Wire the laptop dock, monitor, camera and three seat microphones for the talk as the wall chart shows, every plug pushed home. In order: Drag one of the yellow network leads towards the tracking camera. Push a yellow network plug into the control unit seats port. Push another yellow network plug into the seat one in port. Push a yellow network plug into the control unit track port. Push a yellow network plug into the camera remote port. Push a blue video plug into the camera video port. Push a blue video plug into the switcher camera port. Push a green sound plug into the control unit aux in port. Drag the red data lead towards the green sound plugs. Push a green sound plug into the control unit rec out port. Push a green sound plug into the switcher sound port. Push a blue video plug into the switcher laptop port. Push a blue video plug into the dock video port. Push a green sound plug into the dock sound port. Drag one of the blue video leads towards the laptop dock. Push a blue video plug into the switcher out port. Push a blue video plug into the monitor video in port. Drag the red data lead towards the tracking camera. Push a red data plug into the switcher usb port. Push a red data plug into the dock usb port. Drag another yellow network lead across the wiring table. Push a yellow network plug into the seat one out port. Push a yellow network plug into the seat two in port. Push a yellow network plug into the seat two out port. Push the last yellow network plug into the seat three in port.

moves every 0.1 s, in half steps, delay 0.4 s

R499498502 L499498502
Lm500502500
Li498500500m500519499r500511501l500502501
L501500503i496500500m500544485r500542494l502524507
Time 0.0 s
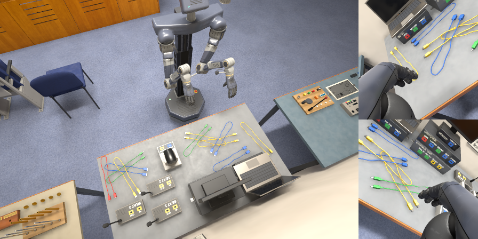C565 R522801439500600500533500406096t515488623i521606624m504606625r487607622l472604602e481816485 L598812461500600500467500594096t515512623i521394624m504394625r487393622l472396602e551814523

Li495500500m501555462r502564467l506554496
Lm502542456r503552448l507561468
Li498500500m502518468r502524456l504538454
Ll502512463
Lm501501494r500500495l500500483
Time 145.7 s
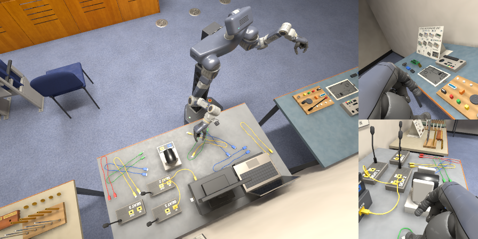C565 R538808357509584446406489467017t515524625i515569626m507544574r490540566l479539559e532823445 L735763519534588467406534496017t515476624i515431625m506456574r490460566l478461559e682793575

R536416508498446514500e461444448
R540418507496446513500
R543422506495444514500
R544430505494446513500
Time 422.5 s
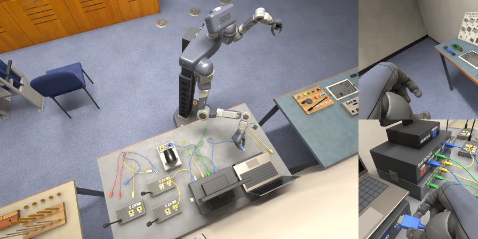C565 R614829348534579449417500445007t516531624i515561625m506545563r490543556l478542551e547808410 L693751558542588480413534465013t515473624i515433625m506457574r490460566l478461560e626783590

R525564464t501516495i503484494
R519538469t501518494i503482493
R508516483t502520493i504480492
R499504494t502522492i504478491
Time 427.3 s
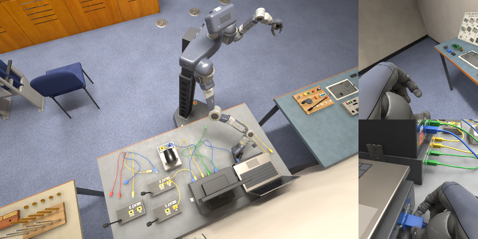C565 R617860332521580444406501466004t511536623i515565626m506545563r490543556l478542551e566800404 L693751558542588480413534465013t515473624i515433625m506457574r490460566l478461560e626783590

Rt500498500i499502500
R498496503t500497500i499503500
R494490508t500496500i500503500
R489484517t502491501i500505499m500499505r500498504l500499504e483506499
R486476525t503492501i500504499m500499506r500499504l500499503e476510502
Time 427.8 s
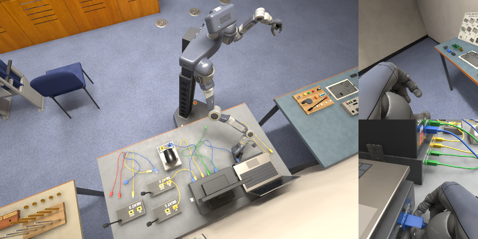C565 R617859332521580444406501466007t511534623i515567626m506545563r490543556l478542551e566800404 L693751558542588480413534465013t515473624i515433625m506457574r490460566l478461560e626783590

R482460529498502499500t503494501i500501499m500500506r500498507l501498506e469516507
R478442528496502499500t502497501m500500506r500500504l500500503e464520507
R474414518494494501500m500500505r500500503l500500503e455518506
R467390507494484505500t501499500i500499500m500500502r500500502l500500502e446514504
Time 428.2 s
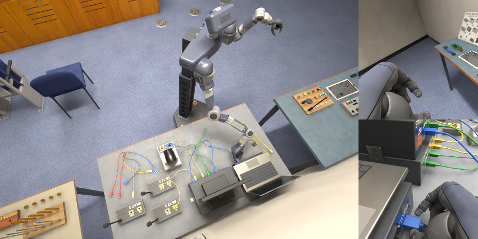C565 R616858334521580444406501465013t511530623i515570626m506545564r490543557l478541552e563801405 L693751558542588480413534465013t515473624i515433625m506457574r490460566l478461560e626783590

R463380499491478508500m500500502r500500502e446508501
R460378497489474511500e450504496
R460378497487472513500r500500502l501500501e453500492
R458378495489470514500m500500501r500499501e456496488
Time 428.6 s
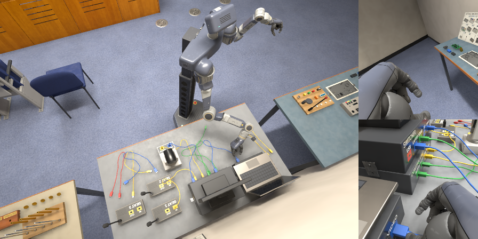C565 R612845339522579443407500464019t514523625i515572625m506544572r490541563l478540557e555805406 L693751558542588480413534465013t515473624i515433625m506457574r490460566l478461560e626783590

R457378497491466518500r500499501e455490486
R456378501491462521500l500499501e455484480
R455378506490458523500e453480476
R454380510492454524500e451472469
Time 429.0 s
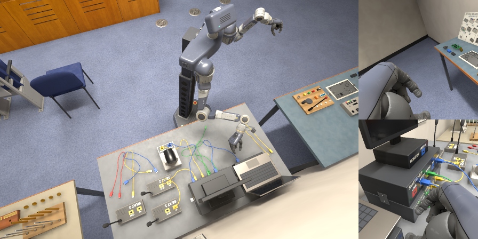C565 R604818339527576442415490448019t515523624i515571625m506544573r490541565l478540559e543806406 L693751558542588480413534465013t515473624i515433625m506457574r490460566l478461560e626783590

R455384513496450525500e450462464
R458390515498446526500e449454461
R462398519499444524500e449448461
R467408523500444523500e453444463
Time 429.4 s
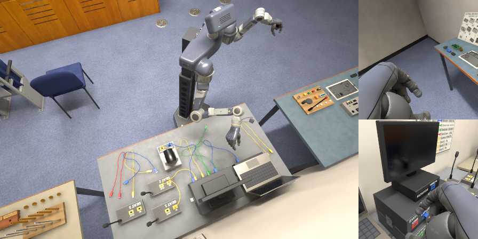C565 R596792339532577445436475428019t515523624i515571625m507543574r490540566l479539560e533803402 L693751558542588480413534465013t515473624i515433625m506457574r490460566l478461560e626783590

R475420526501444518500e456444468
R480430525502446517500
R486446522503458512500
R492464517504472505500
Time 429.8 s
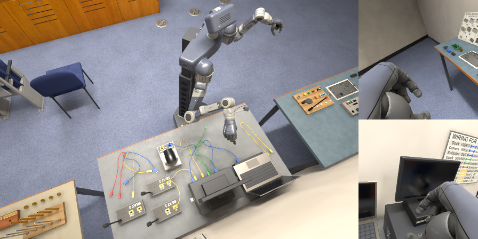C565 R587768343537582457474465410019t515523624i515571625m507543574r490540566l478539560e522793394 L693751558542588480413534465013t515473624i515433625m506457574r490460566l478461560e626783590

R497482510503484502500
R499494504
hold
hold
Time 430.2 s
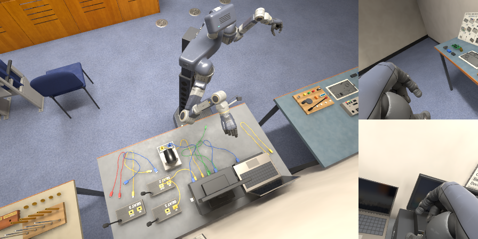C565 R582753349539588472513465407019t515523624i515571625m507543574r490540566l479539560e514782387 L693751558542588480413534465013t515473624i515433625m506457574r490460566l478461560e626783590

hold
hold
hold
R498500503
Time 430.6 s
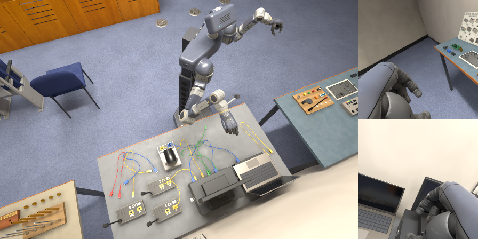C565 R583751350540589476520466408019t515523624i515571625m507543574r490540566l479539560e514780386 L693751558542588480413534465013t515473624i515433625m506457574r490460566l478461560e626783590

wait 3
B500499497
B500496489
B501491477
B501485464
B501481453
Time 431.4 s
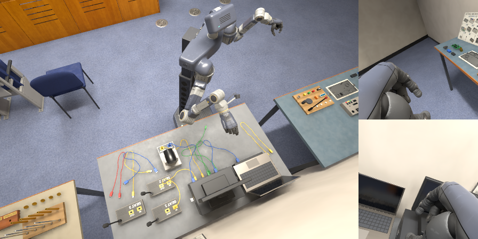C565 R582751350540589476520466408019t515523624i515571625m507543574r490540566l478539560e514780387 L693751558542588480413534465013t515473624i515433625m506457574r490460566l478461560e626783590

B501477443
B501474435
B501472429
B501471426
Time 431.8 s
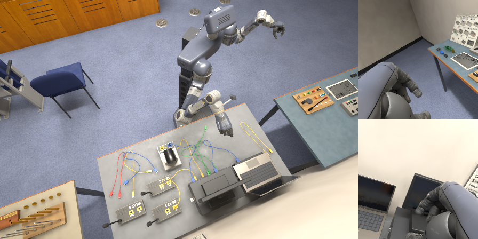C565 R572751346538589473514466407019t515523624i515571625m507543574r490540566l479539560e505780386 L695752546541588477411534470013t515473624i515433625m506457574r490460566l478461560e630783581

B500470424
B500469424
B500470425
B501472430
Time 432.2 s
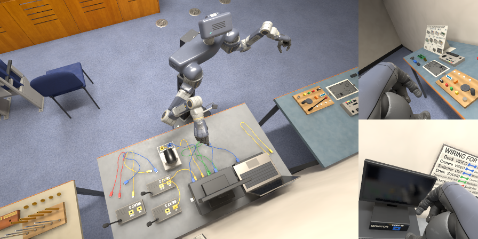C565 R536751333532589467496466406019t515523624i515571625m507543574r490540566l479539560e478780386 L695751506536588470407534488013t515473624i515433625m506457574r490460566l478461560e639783554

B501475436
B501478445
B501482454
B501487465
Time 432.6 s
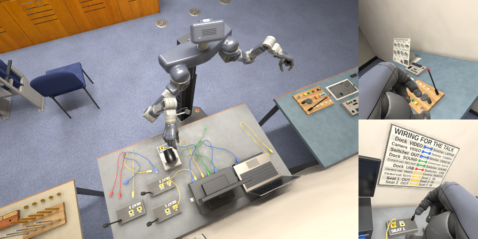C565 R491751329524589460474466409019t515523624i515571625m507543574r490540566l479539560e447780393 L686751461528588462406534510013t515473624i515433625m506457574r490460566l478461560e642783520

B500491477
B500496490
hold
hold
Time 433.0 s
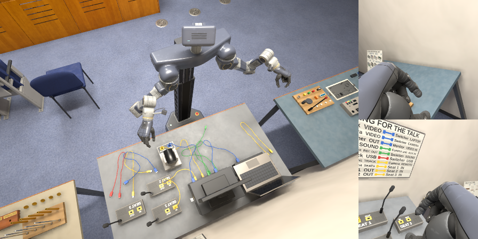C565 R457751332517589457459466415019t515523624i515571625m507543574r490540566l479539560e426780403 L671751428521588458409534525013t515473624i515433625m506457574r490460566l478461560e639783495

hold
hold
hold
hold
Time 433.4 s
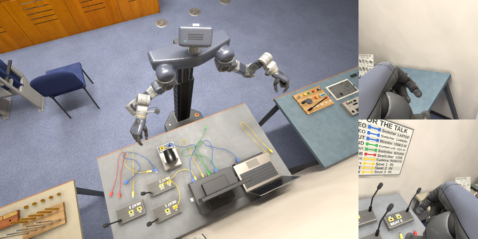C565 R449751334515588456456466417019t515523624i515571625m507543574r490540566l479539560e421780406 L667751421520588457411534529013t515473624i515433625m506457574r490460566l478461560e638783489

hold
hold
L494498502500508502500
L488498500498518502500
